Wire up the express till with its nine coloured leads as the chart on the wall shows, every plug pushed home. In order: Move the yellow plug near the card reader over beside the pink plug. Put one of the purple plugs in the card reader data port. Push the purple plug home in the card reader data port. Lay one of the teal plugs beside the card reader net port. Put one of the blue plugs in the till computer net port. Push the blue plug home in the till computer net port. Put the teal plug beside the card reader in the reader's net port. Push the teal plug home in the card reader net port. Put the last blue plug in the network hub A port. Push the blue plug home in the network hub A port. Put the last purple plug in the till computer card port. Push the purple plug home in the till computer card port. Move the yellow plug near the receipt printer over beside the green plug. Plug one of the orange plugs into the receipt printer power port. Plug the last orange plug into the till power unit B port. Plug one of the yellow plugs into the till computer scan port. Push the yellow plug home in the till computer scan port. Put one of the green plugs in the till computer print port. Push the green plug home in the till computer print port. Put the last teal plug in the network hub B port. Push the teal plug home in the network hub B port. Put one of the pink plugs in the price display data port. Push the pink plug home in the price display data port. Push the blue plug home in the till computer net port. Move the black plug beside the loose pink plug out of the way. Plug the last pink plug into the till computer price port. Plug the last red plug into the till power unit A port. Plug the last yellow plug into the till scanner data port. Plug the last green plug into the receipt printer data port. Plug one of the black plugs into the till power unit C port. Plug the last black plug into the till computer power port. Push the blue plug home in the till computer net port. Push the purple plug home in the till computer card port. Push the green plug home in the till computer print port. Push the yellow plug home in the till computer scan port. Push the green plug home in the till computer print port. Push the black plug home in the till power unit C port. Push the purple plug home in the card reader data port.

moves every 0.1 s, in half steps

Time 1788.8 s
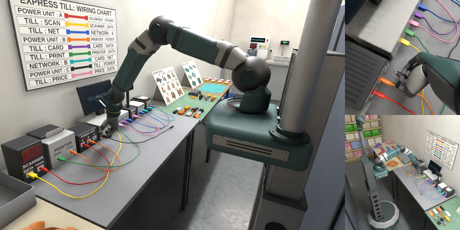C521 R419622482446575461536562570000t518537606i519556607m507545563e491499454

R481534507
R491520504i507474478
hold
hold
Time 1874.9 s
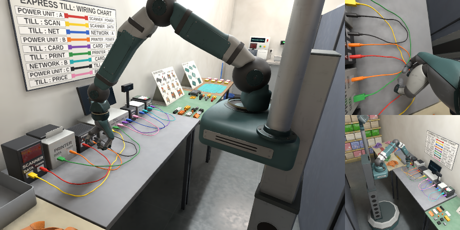C521 R427610439443580481575561526010t517529606i518564608m506544575e493482432

B500500429
B500500424
B500500422
B500500420
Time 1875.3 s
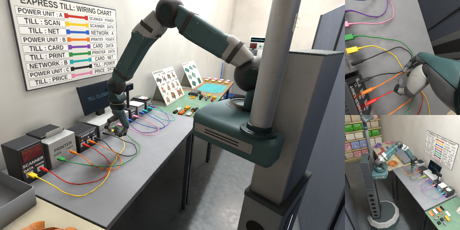C521 R438610475440580495579561506010t517529606i518564608m506544575e499482451

R502500500 B500500418
B500500418
B500500420
B500500424
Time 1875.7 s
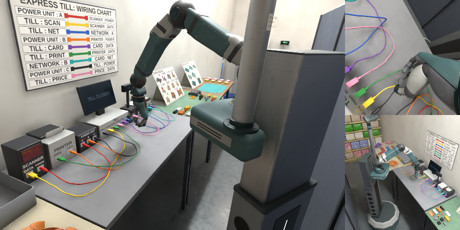C521 R457610507440580510579561487010t517529606i518564608m506544575e511482468

B500500428
B500500433
B500500439
B500500447
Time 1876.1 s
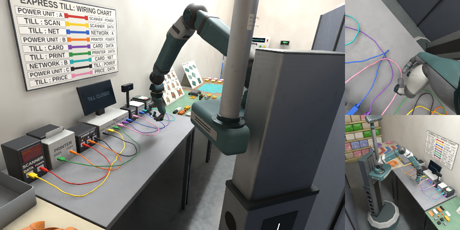C521 R476610527443580521575561473010t517529606i518564608m506544575e523482481

B500500455
R498498499 B500500463
B500500473
B500500483
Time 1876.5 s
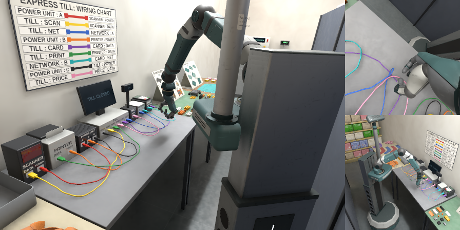C521 R493610539447580528570561463010t517529606i518564608m506544575e532482486

R498500499 B501500493
B507500498
B518500500
B532500501
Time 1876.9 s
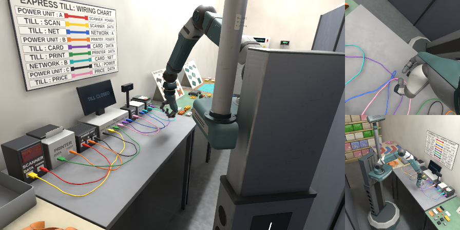C521 R494610542447579529570561462010t517529606i518564608m506544575e532482490

B545500501
B554500500
R500502502 B559500500
B562500500
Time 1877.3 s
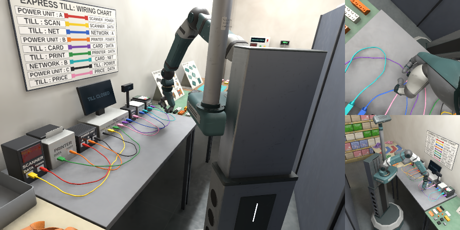C521 R490610565447580529570561462010t517529606i518564608m506544575e528482512

B561500500
B557500500
B548500500
B538500500
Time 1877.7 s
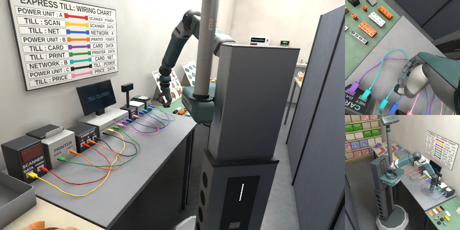C521 R485610589447580529570560462010t517529606i518564608m506544575e524482536

B525500500
B511500500
hold
hold
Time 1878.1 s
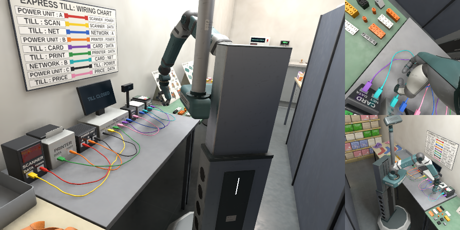C521 R484610596447580529570560462010t517529606i518564608m506544575e522482542

Rt512506509i504488503m500493496 B501500500
Rt513518506
Rt513523502i503487502
Rt510525497i499487501
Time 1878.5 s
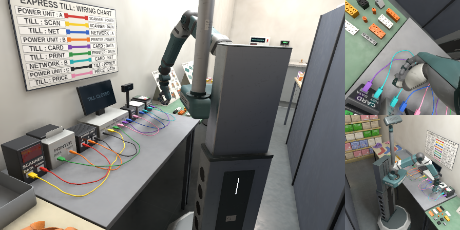C521 R484610596447580529570560462000t529542613i522553611m506537571e522482542

Rt508515499i498487500
Rt507509500i499487499
Rt506502502i500494502
Rt505499502i500499504
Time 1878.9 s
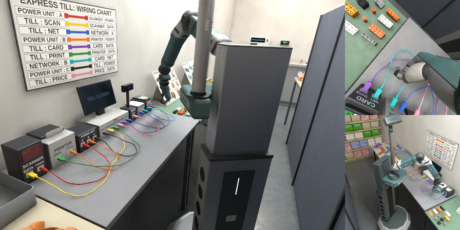C521 R484610596447580529570561462000t537556613i520541612m506537570e522482542

Rt505498502i500503505
Rt505498501i501504505
Rt505498501
Rt505498500
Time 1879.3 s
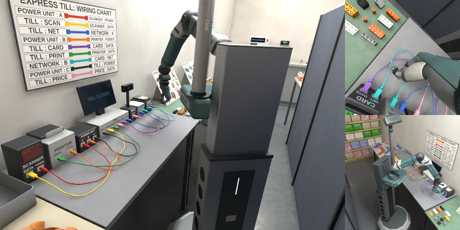C521 R484610596447580529570561462000t544554615i520544618m506537571e522482542

Rt505499500
Rt505500499
Rt505500499
Rt505500498
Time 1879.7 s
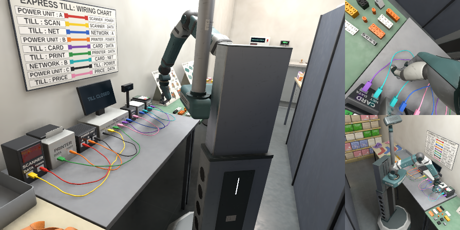C521 R484610596447580529570561462000t551553614i521545619m506537571e522482542

R501500498t503500499
hold
R500500500
hold
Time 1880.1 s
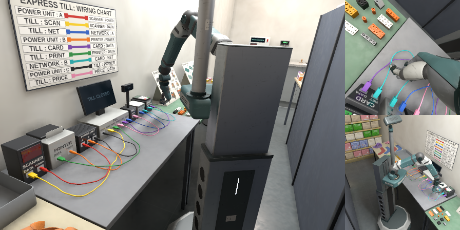C521 R484610596447580529570561462000t554553613i521545619m506537571e522482542

R502504508
R507510521500498500500
R512514530
R510512532
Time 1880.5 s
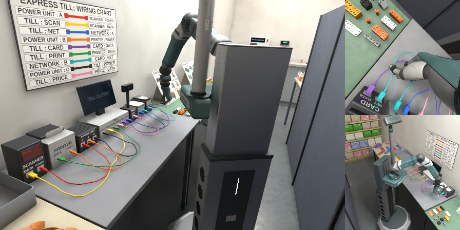C521 R486612600447580529570560463000t554553613i521545619m506537571e523485545

R501510529500498500500
R487508524
R473510525
R460514531
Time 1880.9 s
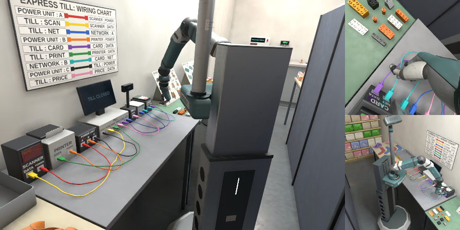C521 R482614606447580528571560463000t554553613i521545619m506537571e522490547

R456514532
R463510526
R477506516
R492502508
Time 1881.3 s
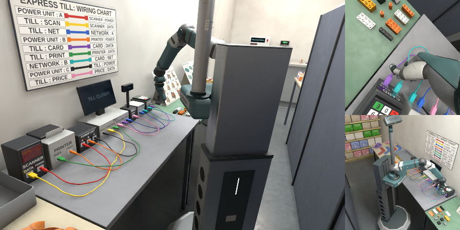C521 R475617611447580528571560463000t554553613i521545619m506537571e519498549

R499502502
hold
hold
R498510500
R496524501500498500500
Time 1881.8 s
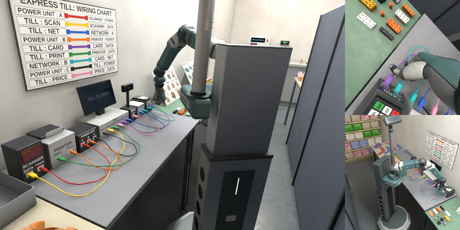C521 R475617611446580528571560463000t554553613i521545619m506537571e519499549

R495528503
R495526503
R497522503
R498520500
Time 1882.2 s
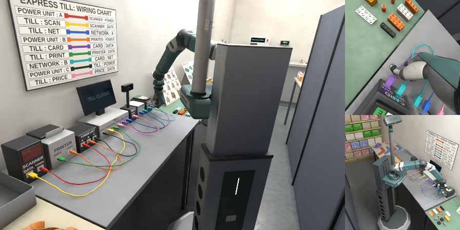C521 R474623612446580527571560464000t554553613i521545619m506537571e518505550

R495514503
R493508506
R493502504
hold
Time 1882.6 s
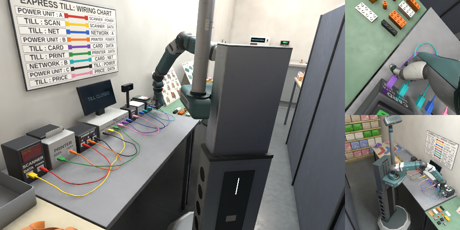C521 R473625612446580527571560464000t554553613i521545620m506537571e517507551

R495500503500500500500i499500500
R493500504i499499500
R493498504i499498499
R493498504i500496499
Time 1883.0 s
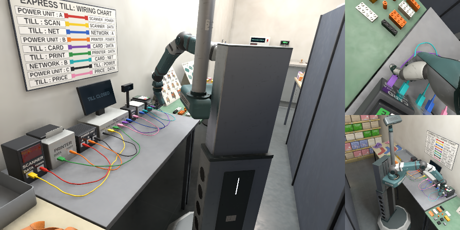C521 R473625613446580527571560464000t554553613i520547621m506537571e517508551

Ri500494497
Ri500492496
Ri500490494
Ri499489494
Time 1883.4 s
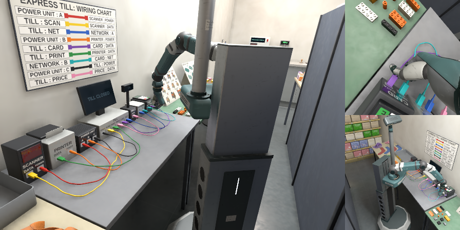C521 R473625612447580527571560463000t554553613i519546620m506537571e517508551

Ri500489493
hold
Ri498491495
Ri499492497
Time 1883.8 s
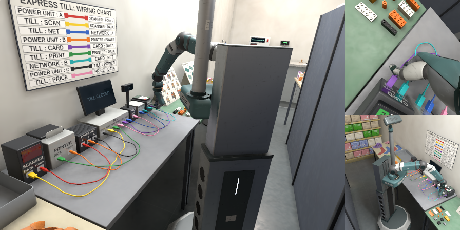C521 R473625612447580527571560463000t554553613i521544619m506537571e517508551

R493498504i499494498
R496498501i499495498
R501498498i500496498
R503492495i500498499
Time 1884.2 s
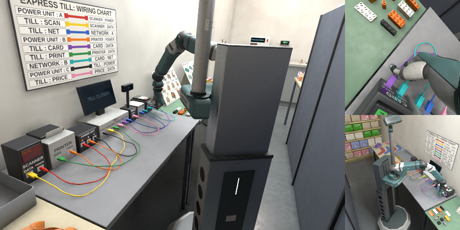C521 R473625612446580527571560464000t554553613i521543619m506537571e517507551

R504484493i499500499
R508468490i498501498
R514454488
R520446489i500502501
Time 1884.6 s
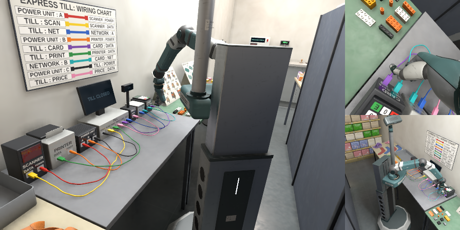C521 R475617610446580528571560464000t554553613i519544618m506537571e518500549

R526446489
R524454490
R519464493
R510482498
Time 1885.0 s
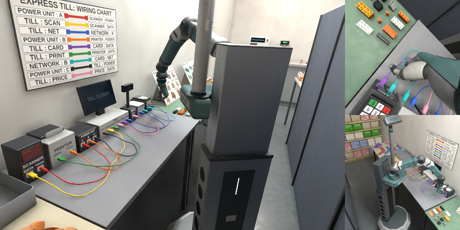C521 R480608608446580528571561464000t554553613i520545619m506537571e522490547

hold
R500500500
hold
R503496497t491477509i500525507m500507504
R516490488t465445511i497551506
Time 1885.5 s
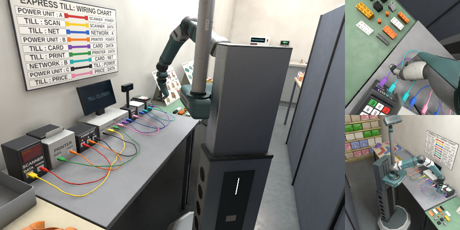C521 R480608608446580527571560464000t553550615i520549621m506538571e522489546

R529478476t469447510i496547505
R547466464t478463502i495529499
R556458453t486486498
R562456450
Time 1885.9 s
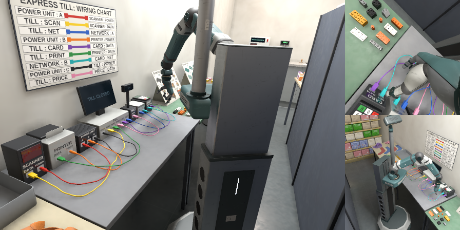C521 R489601600446580528571561464056t522498625i515595625m506544574e527478542

R564456449
R564456449
R562454450
R560456452
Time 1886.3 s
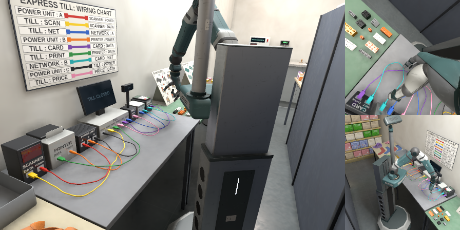C521 R502592589446579528571561464058t515497624i515596625m506544575e536464533

R557460455
R545468464
R531478476
R516490488
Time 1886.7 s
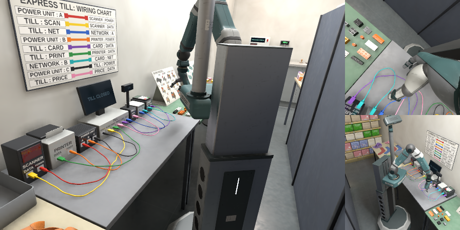C521 R512585581446580528571561464058t515497624i515596625m506544575e543456525

hold
hold
hold
hold
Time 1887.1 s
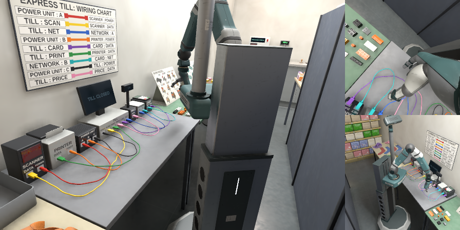C521 R513584581446580527571560464058t515497624i515596625m506544575e543455525

hold
hold
hold
hold
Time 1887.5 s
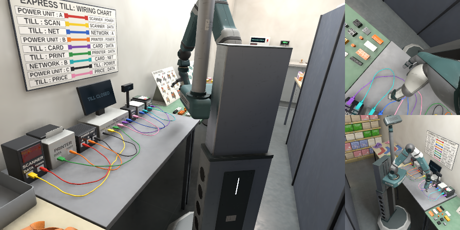C521 R513584581446580527571560464058t515497624i515596625m506544575e543455525

hold
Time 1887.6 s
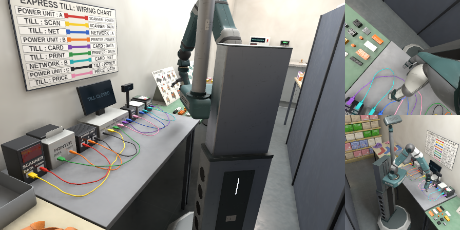C521 R513584581446580527571560464058t515497624i515596625m506544575e543455525

hold
hold
hold
hold
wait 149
done
